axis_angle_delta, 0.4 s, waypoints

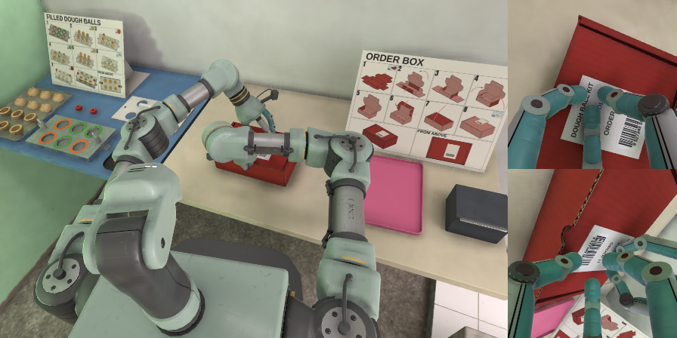R 551 26 909, 63 -13 -77, 75 -15 64, 26, tips 0 -21 147, 18 10 147, -18 10 146. L 635 -2 893, -6 -51 -86, -75 -55 37, 13, tips 0 15 146, 13 -7 147, -12 -7 146. Base. Camera -82 -161 1593, 62 19 -76, 20 -98 -8

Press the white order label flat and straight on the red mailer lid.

right position: -1.4 -2.9 1.8; rotation: 0.16 0.97 0.18 2.8; gripper: 4.3; thumb: 0.0 -1.2 0.0; index: 1.1 0.6 0.0; middle: -1.1 0.6 0.0
left position: -0.5 0.0 0.3; rotation: 0.63 0.75 -0.22 0.4; gripper: 3.6; thumb: 0.0 0.0 0.0; index: 0.0 0.0 0.0; middle: -2.7 -2.1 0.7
base: 0.0 0.0 0.0
